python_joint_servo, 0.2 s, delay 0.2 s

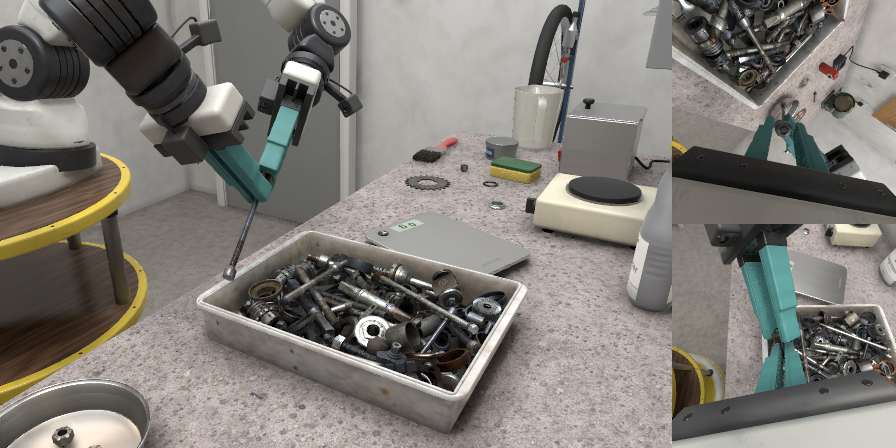R joints -17 30 -8 106 48 39 52, 612 73 170, 15 58 -80, 96 9 25, 6. L joints 19 31 1 109 59 60 159, 607 105 183, 22 -81 -54, 52 -38 77, 29. Camera 1031 -426 403, -48 78 -40, 85 52 0
right.servo_j([-0.291, 0.531, -0.135, 1.858, 0.840, 0.682, 0.916])
right.gripper.move(0.006)
left.servo_j([0.324, 0.540, 0.015, 1.897, 1.034, 1.041, 2.771])
left.gripper.move(0.029)

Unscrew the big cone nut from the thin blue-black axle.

right.gripper.move(0.000)
left.servo_j([0.401, 0.547, 0.110, 1.897, 1.001, 1.010, 2.382])
